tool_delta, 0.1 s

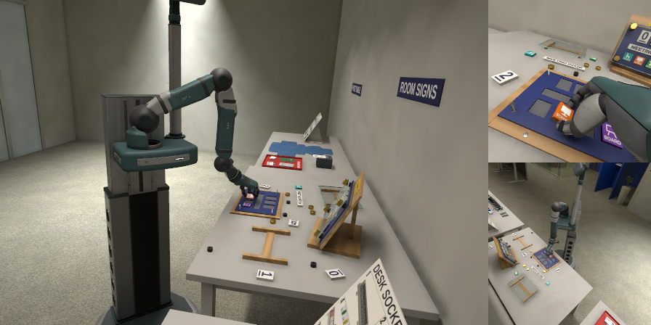R 60 579 1433, 10 88 46, 97 1 -23, 19, tips 15 23 124, 15 70 125, 7 44 65. Base. Camera 606, 1 28 96, 100 -5 0

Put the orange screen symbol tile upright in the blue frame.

R499500501500500500485t501509498i501492498m500500498 B500500500
